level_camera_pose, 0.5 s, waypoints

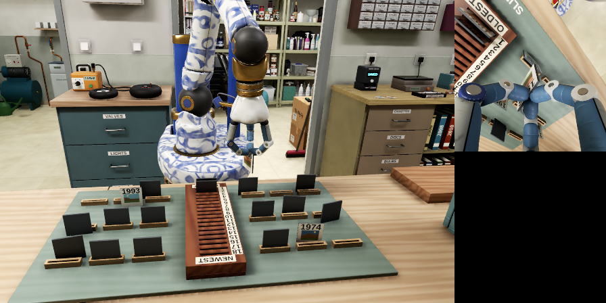R 60 284 695, 5 100 8, 91 -8 41, 1, tips 0 -11 132, 6 5 132, -6 5 132. Base. Camera 414, 1 37 93, 100 -2 0
R515571424505600508591492541001t500500500i500500500m500500500 B500500500

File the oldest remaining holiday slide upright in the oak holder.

R501571417511599503581493442000t500507496i492495493m508494494
